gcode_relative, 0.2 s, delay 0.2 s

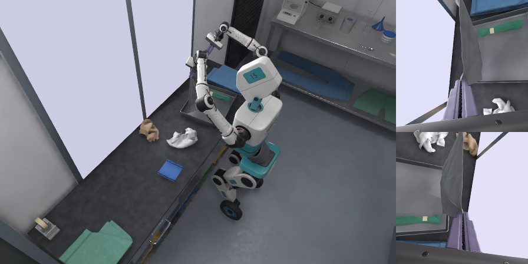R 604 -206 407, 31 33 -89, 93 9 36, 2. L 552 26 412, 39 -19 -90, -90 -29 -33, 3. Base. Camera -290 1231 1639, 33 -53 -78, -81 -58 6

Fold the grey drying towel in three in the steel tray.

T1 G91 G1 X0.0 Y0.0 Z0.0 A0.0 B0.0 C0.0 S1.2
T2 G91 G1 X0.0 Y0.0 Z0.0 A0.0 B0.0 C0.0 S5.5
